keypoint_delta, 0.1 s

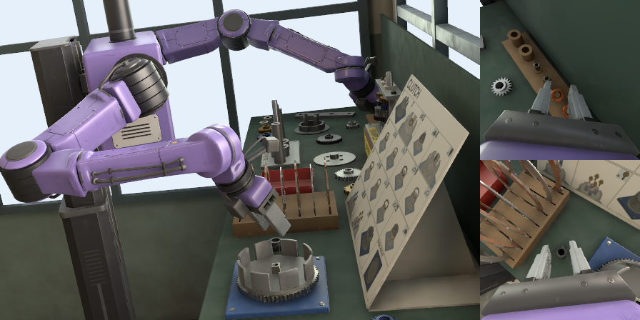R 2 470 1057, 41 85 34, 64 0 -77, 38. L 356 465 1715, 51 75 42, 64 0 -77, 34. Base. Camera 1341, -4 30 95, 99 13 0

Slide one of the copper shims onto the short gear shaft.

R500500500 L500503500500500500499500500 B500500500
